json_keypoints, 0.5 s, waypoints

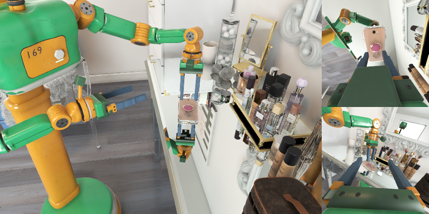R 320 143 168, 35 94 -3, 92 -34 20, 80. L 389 361 62, 8 -15 -99, 86 52 -1, 41. Camera 769 -330 596, -48 65 -60, 80 59 0
{"right": {"points": [278.1, 30.7, 170.8, 273.8, 159.9, 157.7, 365.9, 126.4, 177.4]}, "left": {"points": [379.4, 378.8, 180.2, 415.3, 377.2, 61.7, 362.9, 345.4, 62.1]}}

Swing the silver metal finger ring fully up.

{"right": {"points": [279.2, 30.3, 171.3, 273.5, 159.5, 157.8, 366.0, 126.9, 177.3]}, "left": {"points": [378.2, 377.1, 178.1, 432.1, 386.7, 60.1, 346.7, 334.7, 59.3]}}
